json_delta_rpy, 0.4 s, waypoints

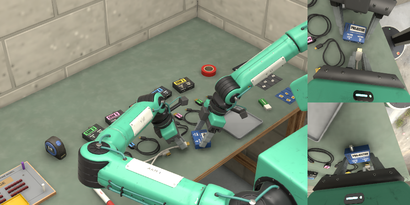R 568 -58 28, 21 35 -91, -88 48 -1, 69. L 580 17 31, -23 -43 -87, -89 46 1, 19. Camera -372 839 1209, 63 -47 -62, -61 -79 -2

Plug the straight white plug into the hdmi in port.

{"right": {"position": {"x": 0.0, "y": -0.1, "z": -1.2}, "rotation": {"roll": -0.1, "pitch": -0.2, "yaw": 0.0}, "grip": 0.54}, "left": {"position": {"x": -1.5, "y": -11.0, "z": -7.5}, "rotation": {"roll": 4.4, "pitch": -2.8, "yaw": -0.5}, "grip": 0.00}}
